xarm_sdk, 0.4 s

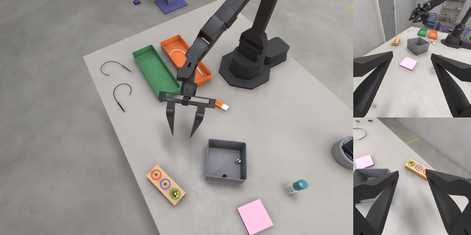R 462 -277 176, 54 62 -56, 79 -60 10, 46. L 331 163 180, 26 -95 -19, -96 -27 5, 66. Camera 551 -69 689, -17 -44 -88, -88 48 -7
right.set_servo_cartesian([461.6, -276.8, 175.9, 169.7, -55.1, 61.4])
right.set_gripper_position(597)
left.set_servo_cartesian([331.0, 162.7, 179.8, 166.2, -78.6, -60.6])
left.set_gripper_position(850)

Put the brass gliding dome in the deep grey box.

right.set_servo_cartesian([514.3, -239.6, 142.2, 177.4, -48.1, 63.1])
right.set_gripper_position(545)
left.set_servo_cartesian([331.2, 162.9, 179.5, 166.3, -78.5, -60.7])
